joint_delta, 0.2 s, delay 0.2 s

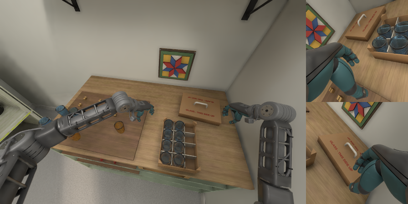R joints 40 19 -4 83 33 -87 -19, 665 -299 1035, 0 0 -100, 92 40 0, 34, tips 15 22 124, 23 71 125, 6 71 125, -10 41 67. L joints 60 47 -66 99 63 -58 11, 590 153 995, 0 0 -100, -79 61 0, 70, tips 15 -4 124, 24 -89 126, 6 -89 126, -10 -40 66. Torso joints 414. Base. Camera 235 19 1574, 62 16 -76, 24 -97 0

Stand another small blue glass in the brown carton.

R500500500500500500500501t500500500i500500500m500500500r500500500 L463634540514596538402501t500500500i500499500m500499500r500500500 B500500500
